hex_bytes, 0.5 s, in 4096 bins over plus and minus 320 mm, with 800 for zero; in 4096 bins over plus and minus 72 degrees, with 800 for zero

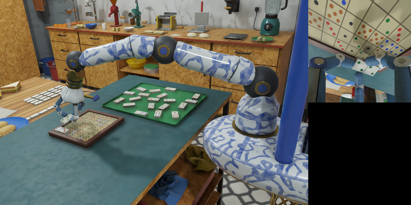R -365 500 965, -28 96 7, -48 -7 -87, 27, tips 0 -20 131, 20 10 132, -20 10 132. Base. Camera 546, -2 42 91, 100 5 0

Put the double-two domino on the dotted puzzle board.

7FE8058068038037FAEA3800800800800800800800800800800800800
